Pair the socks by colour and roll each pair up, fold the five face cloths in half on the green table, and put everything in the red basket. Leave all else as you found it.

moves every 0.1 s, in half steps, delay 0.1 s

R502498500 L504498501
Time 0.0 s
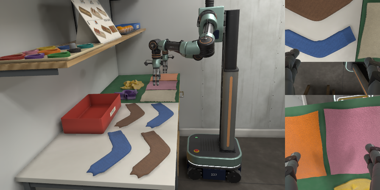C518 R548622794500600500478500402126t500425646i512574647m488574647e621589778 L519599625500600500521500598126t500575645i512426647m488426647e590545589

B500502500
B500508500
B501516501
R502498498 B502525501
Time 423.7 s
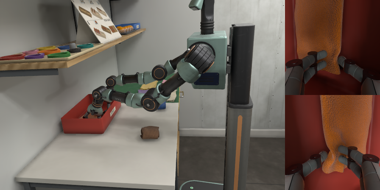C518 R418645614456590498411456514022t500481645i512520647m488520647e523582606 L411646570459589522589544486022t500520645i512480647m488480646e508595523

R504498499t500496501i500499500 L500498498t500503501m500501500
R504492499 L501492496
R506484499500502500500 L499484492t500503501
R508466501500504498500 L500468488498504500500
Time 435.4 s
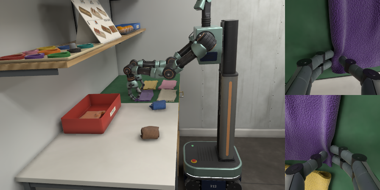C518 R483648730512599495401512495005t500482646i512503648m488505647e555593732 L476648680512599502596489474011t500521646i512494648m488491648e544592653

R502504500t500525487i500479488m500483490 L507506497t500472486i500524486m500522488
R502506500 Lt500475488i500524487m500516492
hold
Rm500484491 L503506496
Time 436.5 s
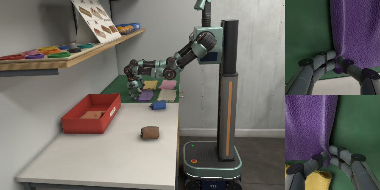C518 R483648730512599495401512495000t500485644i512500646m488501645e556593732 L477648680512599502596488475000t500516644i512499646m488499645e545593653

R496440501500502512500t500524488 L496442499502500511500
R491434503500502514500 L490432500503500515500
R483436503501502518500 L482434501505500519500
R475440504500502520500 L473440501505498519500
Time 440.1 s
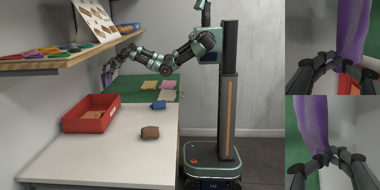C518 R430592735420560502440420509000t500487644i512501647m488501645e551586732 L422592686423560523559580490000t500514643i512498647m488498645e539586652

hold
hold
hold
B500502500
B501507500
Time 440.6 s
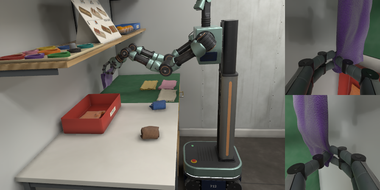C518 R430592735420560502440420509000t500487644i512501647m488501645e551586732 L422592686423560523559580490000t500514643i512498647m488498645e539586652

L502498498 B502516500
B503525500
B504534499
B505542499
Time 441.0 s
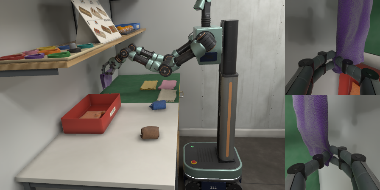C518 R429592732420560501440420509000t500487644i512501647m488501645e549586726 L421592682423560522559580490000t500514643i512498647m488498645e537586646

B505548500
B506555500
B507561499
B508565499
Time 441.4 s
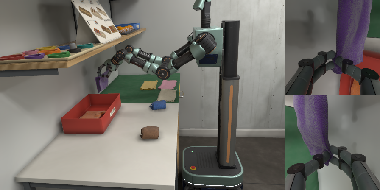C518 R423592711420560502440420509000t500487644i512501647m488501645e544586707 L415592661423560522559580490000t500514643i512498647m488498645e532586627

B508569500
B508569500
B508570499
B508571499
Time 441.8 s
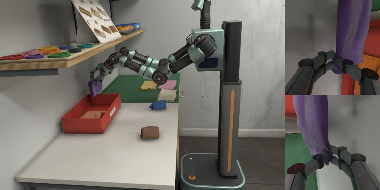C518 R415592683420560502440420509000t500487644i512501647m488501645e536586679 L407592633423560523559580490000t500514643i512498647m488498645e524586599

B508569500
B507567500
B507563499
B507561499
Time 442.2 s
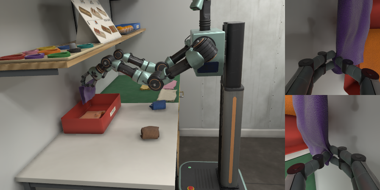C518 R407592654420560502440420509000t500487644i512501647m488501645e529586651 L400592605423560523559580490000t500514643i512498647m488498645e516586571

B506555500
B505547500
B505541500
B504531499
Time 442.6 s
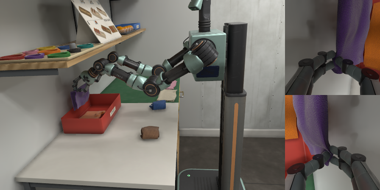C518 R401592632420560502440420509000t500487644i512501647m488501645e522586628 L393592582423560523559580490000t500514643i512498647m488498645e510586548

B503524500
B501515500
hold
hold
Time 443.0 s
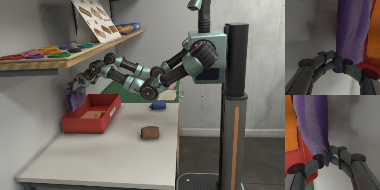C518 R398592622420560502440420509000t500487644i512501647m488501645e520586618 L390592572423560523559580490000t500514643i512498647m488498645e507586538

hold
hold
hold
hold
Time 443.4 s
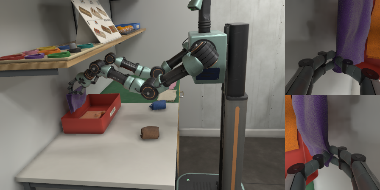C518 R399592622420560502440420509000t500487644i512501647m488501645e520586618 L391592573423560523559580490000t500514643i512498647m488498645e507586538

hold
hold
hold
hold
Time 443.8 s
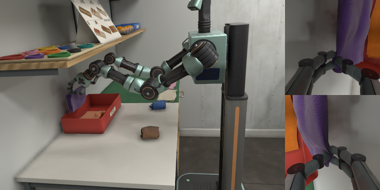C518 R399592622420560502440420509000t500487644i512501647m488501645e520586618 L391592572423560523559580490000t500514643i512498647m488498645e507586538

hold
hold
hold
hold
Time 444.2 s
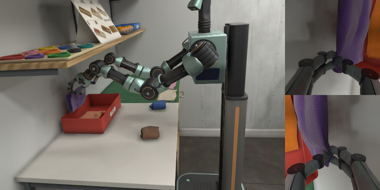C518 R399592622420560502440420509000t500487644i512501647m488501645e520586618 L391592572423560523559580490000t500514643i512498647m488498645e507586538

hold
hold
hold
hold
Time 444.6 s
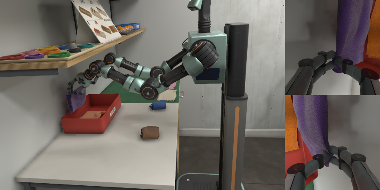C518 R399592622420560502440420509000t500487644i512501647m488501645e520586618 L391592572423560523559580490000t500514643i512498647m488498645e507586538

hold
hold
hold
hold
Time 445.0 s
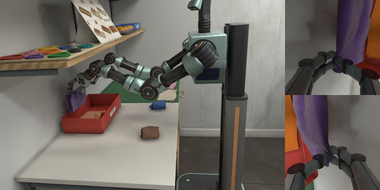C518 R399592622420560502440420509000t500487644i512501647m488501645e520586618 L391592572423560523559580490000t500514643i512498647m488498645e507586538

R506498499500500498500 L506498499500500498500
R513500498499500496500 L513500498499500496500
R519504495499500492500 L521506496497500491500
R527510495498500487500 L529510495498498487500
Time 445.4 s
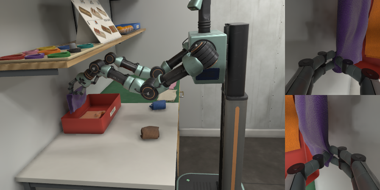C518 R400592622422562502438422509000t500487644i512501647m488501645e520586617 L392592572425562523561579490000t500514643i512498647m488498645e507586538

R534514494499500484500 L533512496497498483500
R538518493497502481500 L537516496495498481500
R536520492498502479500 L538518495496498479500
R534522492498500479500 L536522492496498479500
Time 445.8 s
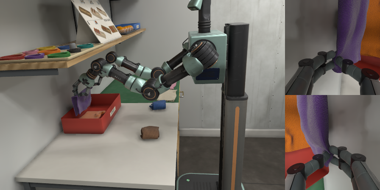C518 R407596620430571502429430511000t500487644i512501647m488501645e521587616 L399596571433571520571570489000t500514643i512498647m488498645e508587539

R534522494498500477500 L536522494496498479500
R536524494496500477500 L536526494496500477500
R534524494496500477500 L533526496496500477500
R534526494496500477500 L532526493496500477500
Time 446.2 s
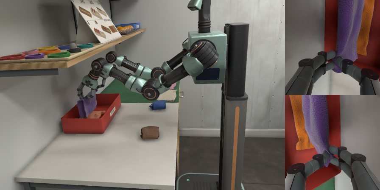C518 R414602619442582500419443512000t500487644i512501647m488501645e521587616 L406602570445582518581557487000t500515643i512498647m488498645e509587539

R529528495498500477500 L529528495496500477500
R527530497498500477500 L527532495496500477500
R521532498498500479500 L521532496498500479500
R516536499497500483500 L515534497499500484500
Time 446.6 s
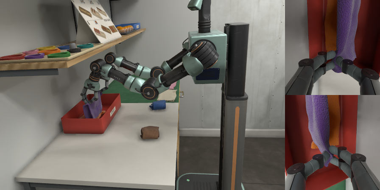C518 R419608618455589499412455513000t500487644i512501647m488501645e520586616 L412608569457589515588545486000t500515644i512498647m488499645e508586539

R511540498498500489500 L511540498498500489500
R506540499 L508542499
R504542501500500502500 L504542501502500502500
R500542502501500508500 L498540502503500507500
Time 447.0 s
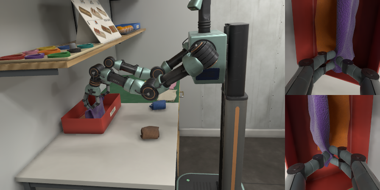C518 R421617618462592497408463514000t500487644i512501647m488501645e520586617 L414618568464592514592537486000t500515644i512498647m488499645e507586538

R489540502502500511500 L490540500502500511500
R483538503502500511500 L484538501500500510500
R479534502502500511500 L479534502502500513500
R477534504502500513500 L477532504502500513500
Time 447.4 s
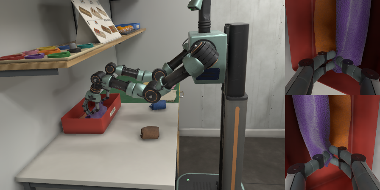C518 R418626618456590498411456514000t500487644i512501647m488501645e522590617 L411626569459590515589544486000t500515644i512498647m488499645e510590537

R475530504501500514500 L475532504501500514500
R475528504503500517500 L473528503503500517500
R473528505503500519500 L473528505503500517500
R471526505503500519500 L471524505503500519500
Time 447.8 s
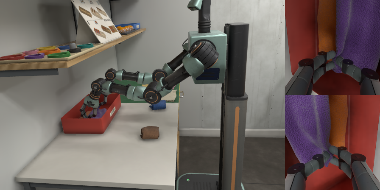C518 R412633619447585500416447513000t500487644i512501647m488501645e523591618 L404633570449585517584553487000t500515644i512498647m488499645e510591536

R467522504503500519500 L467522504503500519500
R466520506503500519500 L467522504503500519500
R466520506502500521500 L464518506504500521500
R466520506502500521500 L468520507504500521500
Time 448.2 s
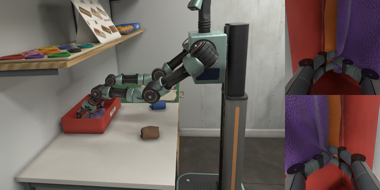C518 R404639621436577501424436512000t500487644i512501647m488501645e522590619 L397639571438577518576564488000t500514643i512498647m488498645e509590535

R471514505503500519500 L471514505503500519500
R479508504503500515500 L477510502501500514500
R487504502502500511500 L486504501502500511500
R494502501501500506500 L496502499501500506500
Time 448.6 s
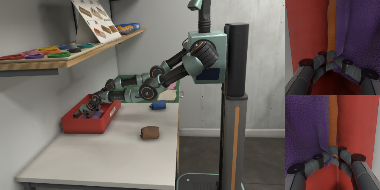C518 R398642622427568503432427510000t500487644i512501647m488501645e519586621 L390642572430568520568573490000t500514643i512498647m488498645e505585535

R500500502499500504500 L500498500
R504500501 L502498498
hold
hold
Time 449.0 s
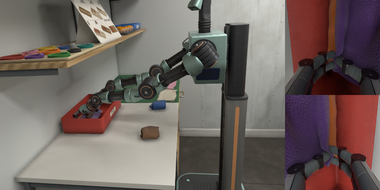C518 R397642622426567503434426511000t500487644i512501647m488501645e518584621 L389642573428567520566574490000t500514643i512498647m488498645e504584535

R502496500i500480488 L502496498
R502494500t500515493i500489493m500492495 L502494498t500485494i500512492m500508495
R502492500t500502499i500506498m500507500 L502492498t500497499i500495497m500493500
R502492500t500493502i500517500m500517502 L502492500t500506502i500484499m500483501
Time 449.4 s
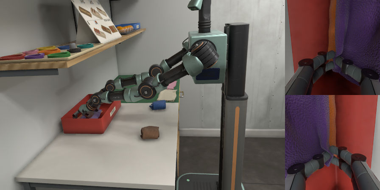C518 R397642622426567503434426511000t500487644i512502647m488502645e518584622 L389642572429567520567574490000t500514643i512497647m488497645e504584535

Rt500491502i500518500m500518501 L502492500t500508503i500483500m500483502
Rt500489502i500516500m500515501 Lt500510503i500485501m500486502
Rt500492501i500507500m500507500 Li500493501m500494501
R504496499t500493501i500502500m500502500 Lt500505501i500498500
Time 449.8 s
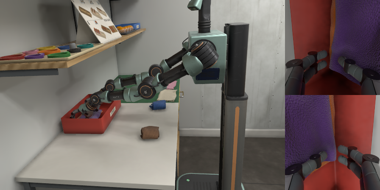C518 R396641622426567503434426511021t500481645i512519646m488518646e518584622 L388641573428567520566574490021t500520645i512481647m488481647e504583535

Ri500499500 Li500501500m500501500
Rm500499500
Rt500497501
Lt500502500
R504496501 L504496499
R504492501t500498501 L502490498500500502500
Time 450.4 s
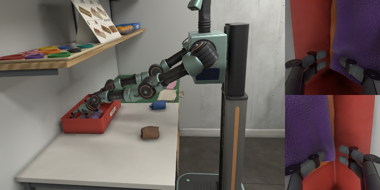C518 R396641622426567503434426510026t500478645i512520646m488520646e518583622 L388641573428567520566574490025t500522646i512480647m488480647e504583535

R502482502 L498480498t500501500
R502470502502500502500t500499501 L499470496502502502500
R504454503500502500500 L501456494500502500500
R510444500499502494500t500502500 L509444495499500494500t500498500
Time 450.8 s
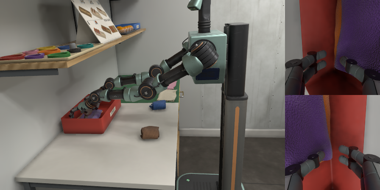C518 R396638622425567503434426510027t500476646i512520646m488520646e518584621 L388637572428566520566575490026t500523646i512480647m488480647e504584535

R518436499498500489500 L519436497498500487500
R529438497499500486500t500502499 L529440495499500486500
R538448495497500481500 L538448495497500483500
R542456493498500479500 L542456493496500479500
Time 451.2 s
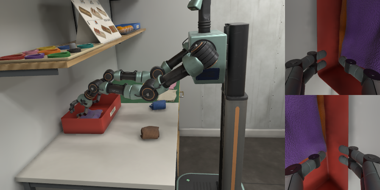C518 R400625622432573502428432512025t500478646i512520646m488520646e520587620 L392625571434572520572569489024t500521646i512480647m488480647e506587535

R544466494496500475500 L544464494494500475500
R546470492497500473500 L546470494495500473500
R548474492497502471500 L550476493495498471500
R554480491497502469500 L554480491493498470500
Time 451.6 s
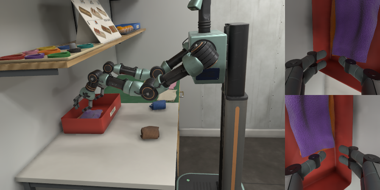C518 R408619621443582501418444513025t500478645i512520646m488520646e520586619 L400619570446582517582556487024t500521646i512480647m488480647e506586536

R554482491497500471500 L554482491495500473500
R552488491496500475500 L550488493494500475500
R542492493497500481500 L542492493495500481500
R527496495498500487500 L527496495498500487500
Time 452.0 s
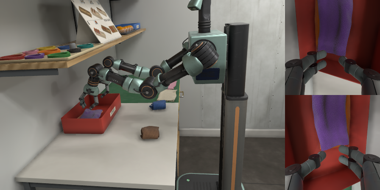C518 R420616618463593499408463515025t500478645i512520646m488520646e519584618 L412616568465593513592537485024t500521646i512480647m488480647e506584538

R516498499499500492500 L517500497
R508498499
L504498499
L502496500498500500500
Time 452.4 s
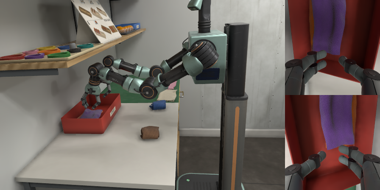C518 R423616618467594498407468515025t500478645i512520646m488520646e519584618 L415616568469594513593533485024t500521646i512480647m488480647e506585538

hold
hold
hold
B500499500
L504498499 B500495500
